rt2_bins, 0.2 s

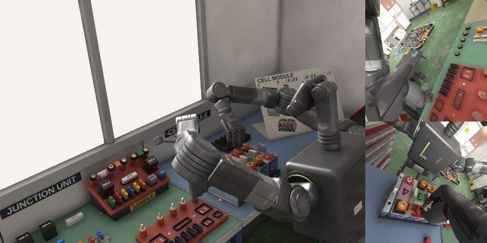R 444 -24 993, -1 1 -100, -96 27 1, 1, tips 15 36 124, 16 59 126, 7 44 74, -10 40 66, -22 39 60. L 329 332 1004, 0 0 -100, 83 -56 0, 20, tips 15 -22 124, 15 -71 126, 7 -43 74, -10 -40 66, -22 -39 59. Base. Camera -412 1020 1724, 68 -61 -41, -69 -72 -8

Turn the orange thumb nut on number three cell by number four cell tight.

0 128 128 128 127 128 130 252 128 128 128 128 128 128 128 128 128 128 128 128 128 128 128 128 128 128 128 128 128 201 128 128 128 128 128 128 128 128 128 128 128 128 128 128 128 128 128 128
